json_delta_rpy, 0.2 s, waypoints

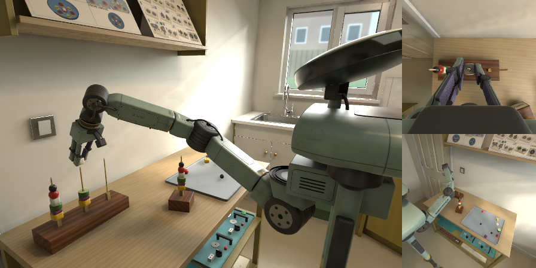R 901 202 267, 50 1 -86, 1 -100 0, 23. Base. Camera 131 656 574, 50 -82 -27, -85 -52 1

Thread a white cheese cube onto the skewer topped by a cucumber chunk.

{"arm": {"position": {"x": 0.0, "y": 0.0, "z": -20.0}, "rotation": {"roll": 0.1, "pitch": 0.0, "yaw": 0.0}, "grip": 0.17}}
